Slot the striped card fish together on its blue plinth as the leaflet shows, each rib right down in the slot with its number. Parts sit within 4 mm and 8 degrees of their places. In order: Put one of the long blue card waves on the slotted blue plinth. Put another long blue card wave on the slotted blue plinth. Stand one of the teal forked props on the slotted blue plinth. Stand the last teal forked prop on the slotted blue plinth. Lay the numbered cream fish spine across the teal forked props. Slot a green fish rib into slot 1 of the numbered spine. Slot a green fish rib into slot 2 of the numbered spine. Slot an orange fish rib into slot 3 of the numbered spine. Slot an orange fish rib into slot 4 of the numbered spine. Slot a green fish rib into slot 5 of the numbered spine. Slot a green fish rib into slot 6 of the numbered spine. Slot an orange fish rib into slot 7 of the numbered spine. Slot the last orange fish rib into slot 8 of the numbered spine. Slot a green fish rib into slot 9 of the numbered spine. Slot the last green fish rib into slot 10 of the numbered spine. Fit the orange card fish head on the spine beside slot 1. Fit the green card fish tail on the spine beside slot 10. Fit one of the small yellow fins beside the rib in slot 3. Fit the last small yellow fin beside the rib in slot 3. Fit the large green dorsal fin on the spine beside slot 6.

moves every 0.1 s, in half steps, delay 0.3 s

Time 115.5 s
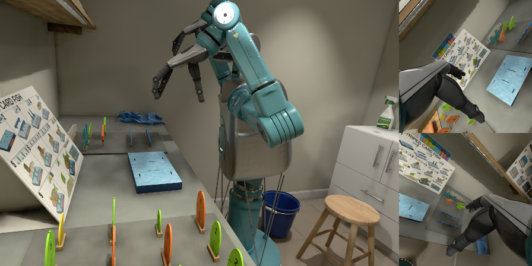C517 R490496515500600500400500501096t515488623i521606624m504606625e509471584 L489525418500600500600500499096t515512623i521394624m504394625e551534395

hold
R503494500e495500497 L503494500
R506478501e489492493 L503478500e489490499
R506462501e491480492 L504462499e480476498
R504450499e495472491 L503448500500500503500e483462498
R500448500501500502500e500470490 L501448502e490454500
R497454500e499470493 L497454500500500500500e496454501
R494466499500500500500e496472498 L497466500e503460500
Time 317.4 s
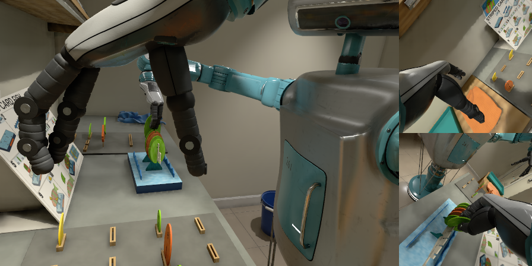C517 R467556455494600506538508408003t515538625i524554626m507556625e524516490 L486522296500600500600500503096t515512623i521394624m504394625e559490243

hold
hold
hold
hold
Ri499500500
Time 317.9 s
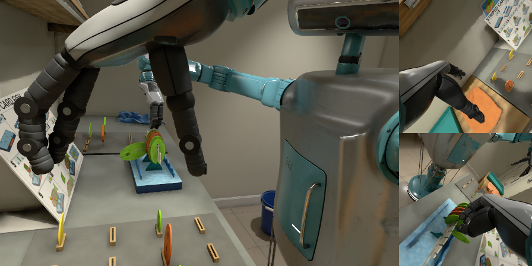C517 R467556455494600506538508408012t514533625i524560625m507560625e524516490 L486522296500600500600500503096t515512623i521394624m504394625e559490243

R498500501
Rt501500500
R498498501498500497500
R500494500491502492500e499494496
R502492499487504490500
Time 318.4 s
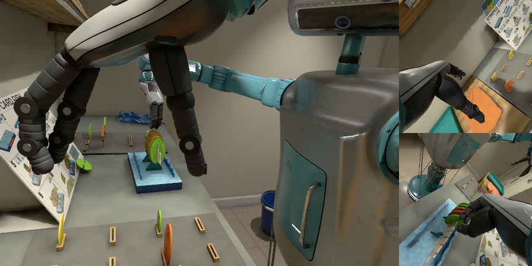C517 R466556455494600506538508408012t515533625i523561625m507560625e524516490 L486522296500600500600500503096t515512623i521394624m504394625e559490243

R500492500486504488500
R500494500487502490500
R497496500493502495500
R500500500
hold
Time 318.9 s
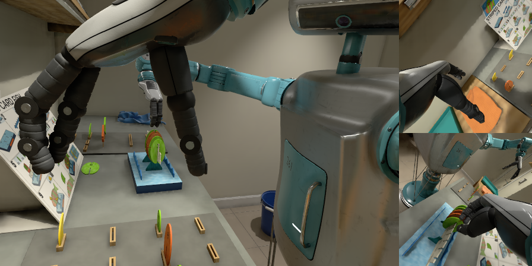C517 R467554454502600495535495407012t515533625i523561625m507560625e522515488 L486522296500600500600500503096t515512623i521394624m504394625e559490243

hold
Rt500504500i500498500m500497500
Rt500506500i500496500m500495500
Rt500506500i500496500m500495500
Rt500506500i500496500m500495500
Rt500505499i500495500m500495500
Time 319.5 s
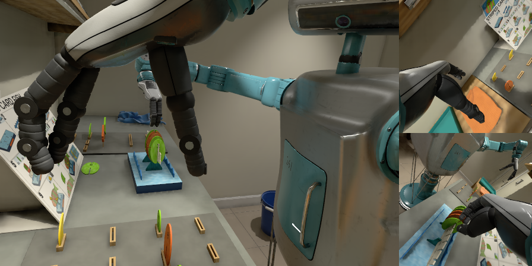C517 R467554454502600495535494406011t515534625i523560625m507559625e522516488 L486522296500600500600500503096t515512623i521394624m504394625e559490243

Ri500495500
Rt500501500m500499500
Rt500504499i500499499m500498499
Rt500505499
Rm500497499
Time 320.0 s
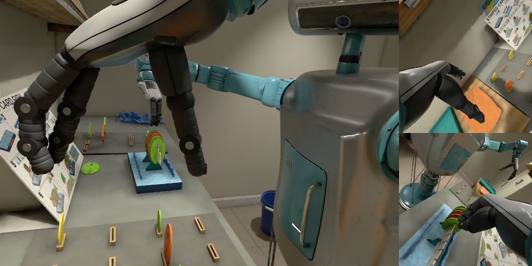C517 R467554454502600495535494406000t515542624i524553626m507552626e522516488 L486522296500600500600500503096t515512623i521394624m504394625e559490243

R500494500 L506498501t500495501i500505501m500506500
R500488500 L516494500t500489501i500511501m500511500
R500474497m499498499 L532488502t500489501i500513501m500512500
R502458496500502500500 L551480503t500488500i500512500m500512500
R507446487500508500500 L564474503t500488500i500511500m500512500
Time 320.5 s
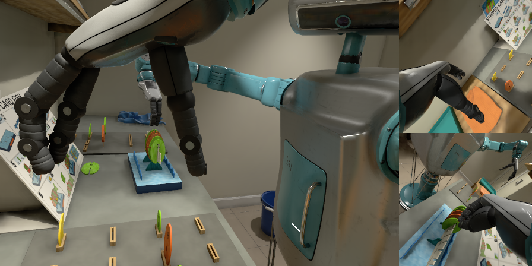C517 R467554454502600495535494406000t516543625i524553625m507551626e522515488 L487521296500600500600500503096t515509624i521398625m504397625e560490243

R516442472503514500500 L568474502t500488500i500511500m500512500
R525442457503522500500 L560478501t500488500i500511500m500512500
R533444445503530500500 L542484502t500489500i500511500m500512500
R537446437503534500500e533476522 L524492501t500490500i500512500m500512500
R537444435503534500500 Lt500491500i500513500m500512500
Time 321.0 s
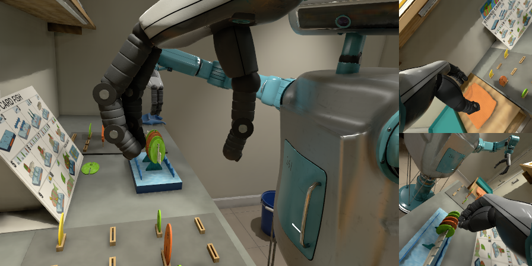C517 R469541450502600496528496404000t516543625i524554625m506551626e524511490 L501516297500600500600500503057t515489625i521418626m504417625e567493241

R536446436503534500500 Lt500490500i500506500m500511500
R534450440501532502500 L500498500t500490500i500506500m500505500
R529458449500526500500 Lt500497499i500505499m500502499
R521470465500520500500 Lt501488496i500512497m500506498
R511484481500512500500 Lt500499500i500501500m500501500
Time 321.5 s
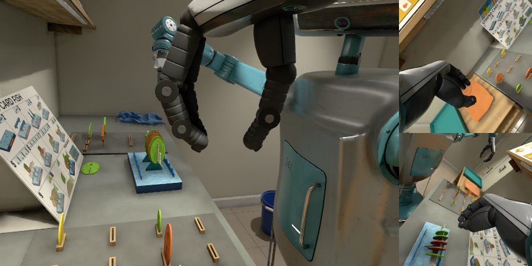C517 R478527434500600499499499400000t516543625i524554625m506551626e531505493 L506514297500600500600500503024t515474625i521434626m504436626e568494241

R504494492 Lt500493499i500504499m500502500
Lt499504502i500495501m500498501
Lt500502501
hold
Lt500501500 B500499500
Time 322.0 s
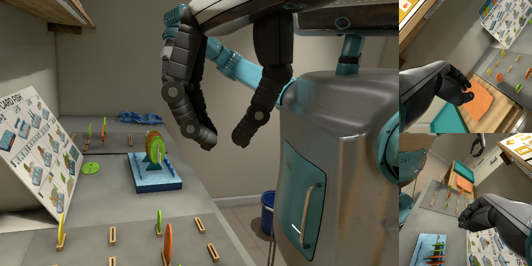C517 R482521427500600500486500401000t516543625i524554625m506551626e531503493 L506514297500600500600500503010t516465623i521442624m504439625e568494241

B502493496
B506483489
B511471482
B515459475
B518450469
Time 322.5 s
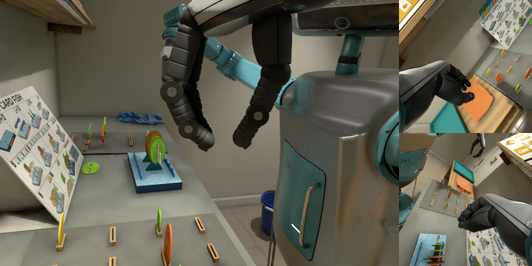C517 R482521429500600500485500401000t516543625i524554625m506551626e532503497 L505514299500600501600500503016t515469624i521438625m504438625e565494244

B520445466
B521442464
B521440463
R501500502 B520442464
B518448467
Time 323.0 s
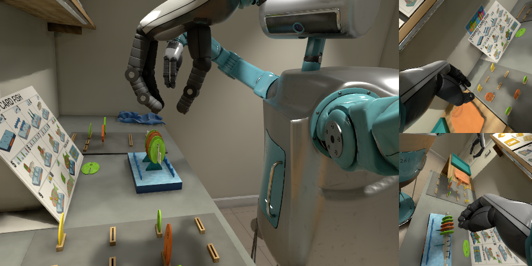C517 R479522467500600500475500403000t516543625i524554625m506551626e537503531 L488514335500600500600500492016t515469624i521438625m504438625e540494276

B516455472
B513465478
B509476484
B505488492
R501498494
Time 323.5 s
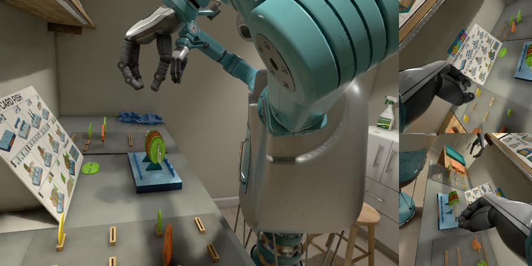C517 R482522510500600500463499407000t516543625i524554625m506551626e546503563 L474514377500600500598500480016t515469624i521438625m504438625e520494310

hold
hold
hold
hold
hold
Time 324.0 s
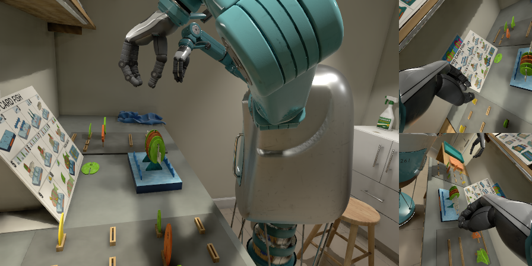C517 R483522516500600500461500408000t516543625i524554625m506551626e548503567 L472514383500600500597500478016t515469624i521438625m504438625e518494313

L499500498
L491500502500496500500
L482500504500490500500
L465500505500480500500
L451500506500472500500
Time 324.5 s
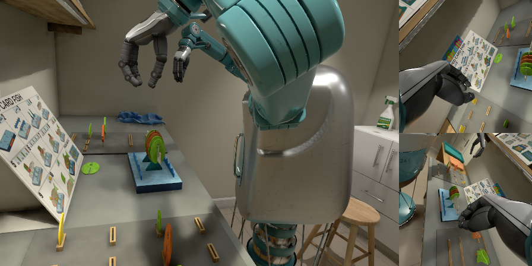C517 R483522516500600500461500408000t516543625i524554625m506551626e548503567 L472514384500600500598500478016t515469624i521438625m504438625e517493314

L441500509500466500500
L436500510500464500500
L436500510500464503500
L436500510500464503500
L436500510501464502500e465466549
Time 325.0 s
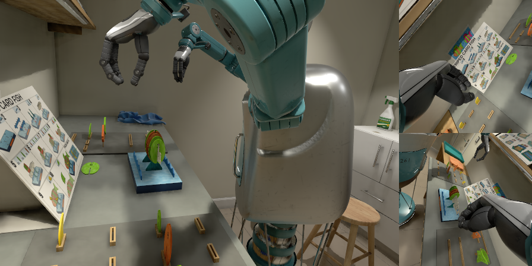C517 R483522516500600500461500408000t516543625i524554625m506551626e548503567 L459514386501600500600499504016t515469624i521438625m504438625e513483321

L436500510500464500500e463470553
L436500510498464501500e462472555
L436500510498464501500
L441500509500466503500
L447502507500470503500
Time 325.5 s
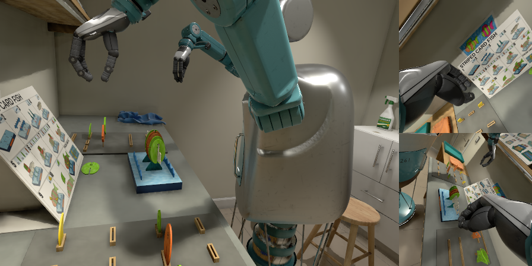C517 R483522516500600500461500408000t516543625i524554625m506551626e548503567 L442514388501600500593499536016t515469624i521438625m504438625e504474335

L458500505500478503500
L472500504500486500500e479504525
L488500502500492500500e485508510
hold
hold
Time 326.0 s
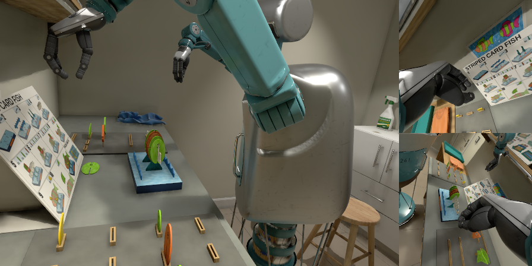C517 R483522517500600500461500408000t516543625i524554625m506551626e548503567 L430514390500600500582500557016t515469624i521438625m504438625e496471347

L500500500
hold
B501499495
B506493482
B511485465
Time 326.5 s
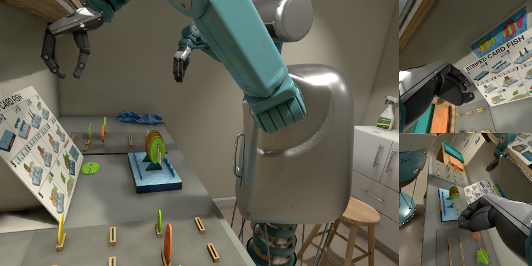C517 R483522516500600500461500408000t516543625i524554625m506551626e548503567 L429514390500600500581500558016t515469624i521438625m504438625e495471347

B516477450
B519473441
B519473439
B517477446
B513482458
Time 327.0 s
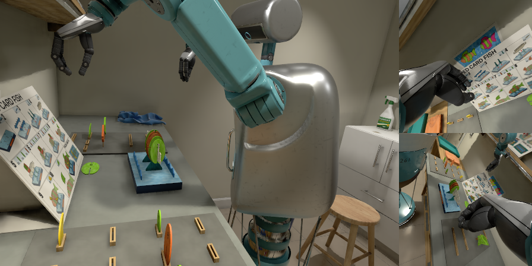C517 R491522540500600500448500414000t516543625i524554625m506551626e563503580 L421514422500600500589500546016t515469624i521438625m504438625e480471370

B507490476
hold
hold
hold
hold
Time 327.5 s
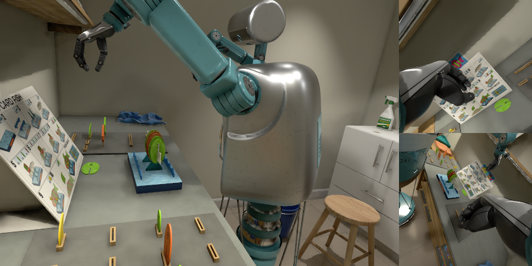C517 R503522560499600500438499422000t516543625i524554625m506551626e579503590 L417514453500600499594500534016t515469624i521438625m504438625e469471393

hold
hold
hold
L500514500
L501530502
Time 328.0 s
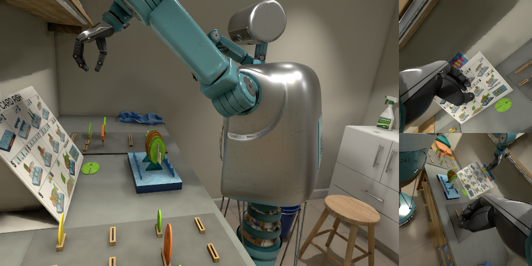C517 R502522559500600500438500422000t516543625i524554625m506551626e578503590 L417514452500600500594500534016t515469624i521438625m504438625e469471392

L498556501
L498576501
L500592503
L500600503
L500602503e473536501
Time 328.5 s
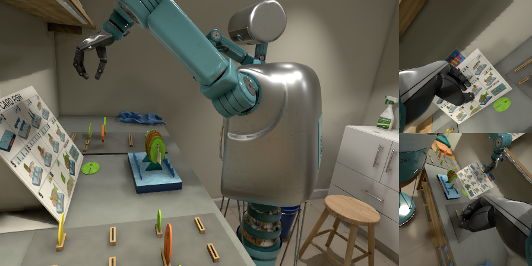C517 R502522559500600500438500422000t516543625i524554625m506551626e578503590 L417525452500600500594500534016t515469624i521438625m504438625e467474392

L501602502e471542502
L500604500e466556502
L498604501e467556506
L498602501
L500600503
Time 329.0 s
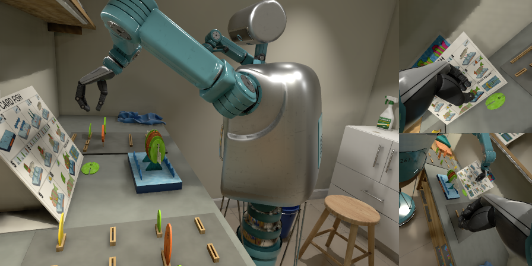C517 R502522559500600500438500422000t516543625i524554625m506551626e578503590 L417552452500600500594500534016t515469624i521438625m504438625e460485393

L500592503
L496582501
L493568498
L493558498
L493550498
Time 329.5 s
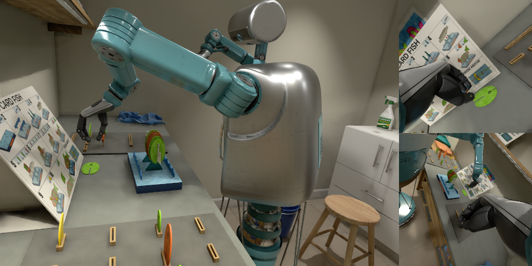C517 R502522559500600500438500422000t516543625i524554625m506551626e578503590 L417576453500600500594500534016t515469624i521438625m504438625e454495398

L493542498
L495530497
L496520498
L497510500
L500504500
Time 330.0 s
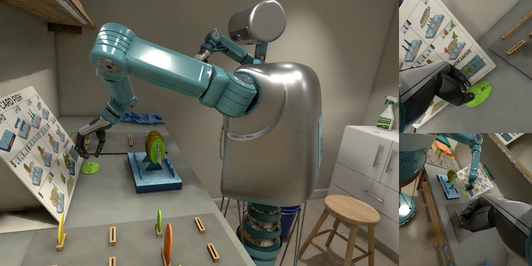C517 R502522559500600500438500422000t516543625i524554625m506551626e578503590 L415589452500600500594500534016t515469624i521438625m504438625e451501401

hold
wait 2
L500506500
L500514500
L500522500500502500500
L500526500
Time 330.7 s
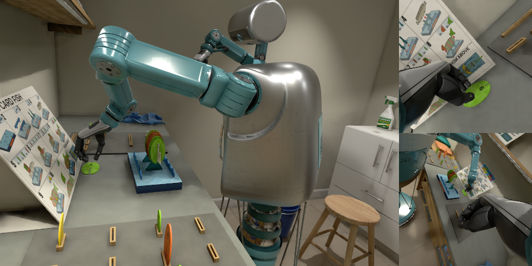C517 R502522559500600500438500422000t516543625i524554625m506551626e578503590 L415590452500600500594500534016t515469624i521438625m504438625e451502401

L500524500
L500518500
L500512500
L500508500
L500508500
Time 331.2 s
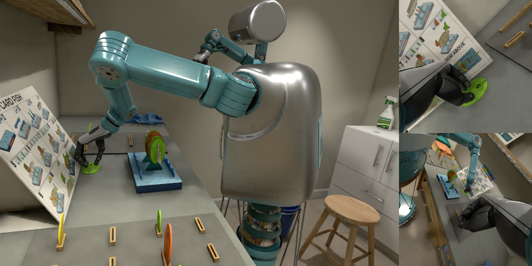C517 R502522559500600500438500422000t516543625i524554625m506551626e578503590 L415596452500600500594500533016t515469624i521438625m504438625e450505402

hold
L506508501
L512508503
L519508505
L525508506t500502501i500501500
